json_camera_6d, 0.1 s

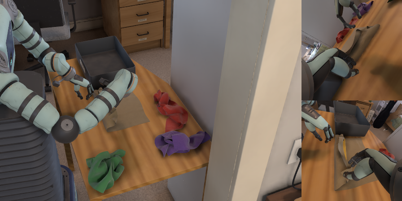R -155 22 1545, -45 77 46, 27 -37 89, 27, tips 12 20 105, 18 59 105, 3 59 105. L -288 -15 1648, 0 78 63, -100 5 -7, 12, tips 12 -27 104, 18 -51 106, 4 -52 105. Base. Camera 1877, 0 -78 -63
{"right": {"position": [-0.155, 0.022, 1.545], "rotation": [-0.851, -0.524, 0.037, 0.268, -0.373, 0.888], "gripper": 0.027, "thumb": [0.012, 0.020, 0.105], "index": [0.018, 0.059, 0.105], "middle": [0.003, 0.059, 0.105]}, "left": {"position": [-0.288, -0.015, 1.648], "rotation": [0.084, 0.628, -0.773, -0.996, 0.052, -0.066], "gripper": 0.012, "thumb": [0.012, -0.027, 0.104], "index": [0.018, -0.051, 0.106], "middle": [0.004, -0.052, 0.105]}, "base": [0.000, 0.000, 0.000]}

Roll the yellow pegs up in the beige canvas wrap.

{"right": {"position": [-0.174, 0.025, 1.542], "rotation": [-0.882, -0.457, 0.118, 0.331, -0.420, 0.845], "gripper": 0.016, "thumb": [0.013, 0.030, 0.103], "index": [0.018, 0.054, 0.104], "middle": [0.003, 0.057, 0.104]}, "left": {"position": [-0.289, -0.015, 1.648], "rotation": [0.084, 0.629, -0.773, -0.996, 0.052, -0.065], "gripper": 0.012, "thumb": [0.012, -0.027, 0.104], "index": [0.018, -0.052, 0.105], "middle": [0.004, -0.052, 0.105]}, "base": [0.000, 0.000, 0.000]}
